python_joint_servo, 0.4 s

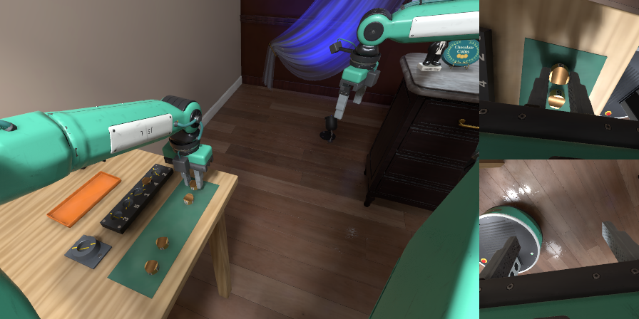R joints 15 111 -16 117 108 -80 20, 409 -523 146, 0 0 -100, 0 -100 0, 110. L joints 104 2 -114 80 -71 70 7, 596 -78 29, 0 0 -100, -90 -44 0, 25. Torso joints 513. Camera 194 144 502, 53 -52 -67, -71 -70 -1
right.servo_j([0.254, 1.937, -0.282, 2.036, 1.885, -1.405, 0.341])
right.gripper.move(0.110)
left.servo_j([1.814, 0.041, -1.998, 1.392, -1.241, 1.218, 0.129])
left.gripper.move(0.025)
torso.move(0.513)

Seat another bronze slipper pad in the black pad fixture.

right.servo_j([0.253, 1.937, -0.280, 2.036, 1.885, -1.405, 0.342])
left.servo_j([1.874, 0.109, -2.014, 1.432, -1.196, 1.229, 0.426])
left.gripper.move(0.000)
